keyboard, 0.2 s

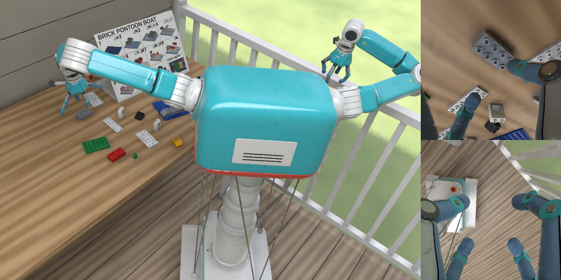R 578 861 1344, -1 99 13, 77 9 -63, 62, tips 0 -38 123, 38 0 123, 0 37 123, -38 0 123. L -412 1047 1284, 11 99 13, -75 0 66, 43, tips 0 31 122, 96 0 108, 0 -25 122, -96 0 108. Base. Camera 1134, 7 68 73, 99 -10 0

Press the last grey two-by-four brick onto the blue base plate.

R> x1 L> a4 f21 s1 i1 q2 z2 thumb 0 -2 1
